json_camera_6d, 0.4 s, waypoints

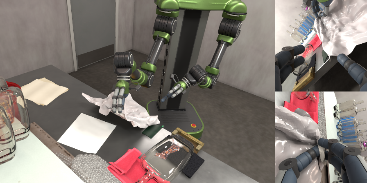R -81 76 813, -13 78 -62, -14 -63 -76, 0, tips 0 -4 145, 12 3 146, -12 2 147. L 150 28 1002, -65 43 -62, -46 42 78, 59, tips 0 39 146, 12 -37 147, -12 -38 147. Camera 1403, 7 -83 -55
{"right": {"position": [-0.081, 0.076, 0.813], "rotation": [0.982, 0.015, -0.190, -0.138, -0.630, -0.764], "gripper": 0.000, "thumb": [0.000, -0.004, 0.145], "index": [0.012, 0.003, 0.146], "middle": [-0.012, 0.002, 0.147]}, "left": {"position": [0.150, 0.028, 1.002], "rotation": [-0.601, -0.795, 0.075, -0.464, 0.424, 0.778], "gripper": 0.059, "thumb": [0.000, 0.039, 0.146], "index": [0.012, -0.037, 0.147], "middle": [-0.012, -0.038, 0.147]}}

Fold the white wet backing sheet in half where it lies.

{"right": {"position": [-0.081, 0.076, 0.814], "rotation": [0.981, 0.018, -0.194, -0.140, -0.628, -0.766], "gripper": 0.000, "thumb": [0.000, 0.017, 0.133], "index": [0.012, -0.012, 0.138], "middle": [-0.012, -0.016, 0.137]}, "left": {"position": [0.138, 0.016, 0.995], "rotation": [-0.494, -0.836, -0.238, -0.614, 0.142, 0.777], "gripper": 0.059, "thumb": [0.000, 0.039, 0.146], "index": [0.012, -0.038, 0.147], "middle": [-0.012, -0.038, 0.146]}}
